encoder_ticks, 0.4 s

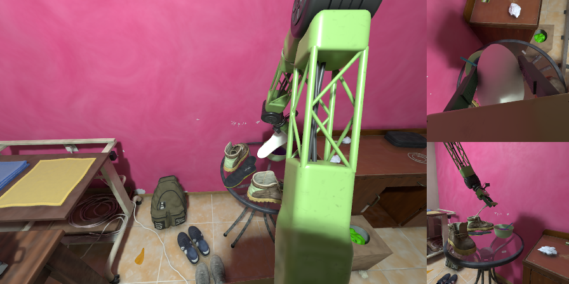R joints 13 29 119 -84 35 -49, 756 -304 272, 23 -64 -73, -94 -33 -1, 79. Torso joints 537. Base. Camera 27 186 793, 80 -8 -60, -10 -99 0
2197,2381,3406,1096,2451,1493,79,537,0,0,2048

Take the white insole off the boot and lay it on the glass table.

2237,2416,3444,1043,2500,1631,77,537,0,0,2048
